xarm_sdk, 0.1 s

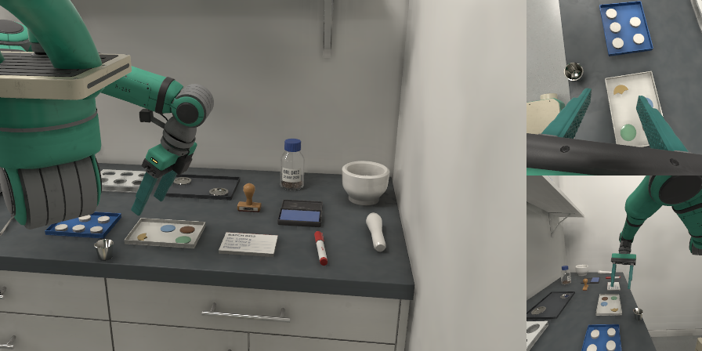R 471 1 114, 15 46 -88, 95 -31 0, 75. Camera -669 -411 644, 92 12 -37, 13 -99 0
arm.set_servo_cartesian([470.9, 1.0, 114.3, 179.7, -28.7, 72.2])
arm.set_gripper_position(497)

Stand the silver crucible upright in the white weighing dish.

arm.set_servo_cartesian([440.5, 44.4, 104.0, 179.9, -28.9, 79.0])
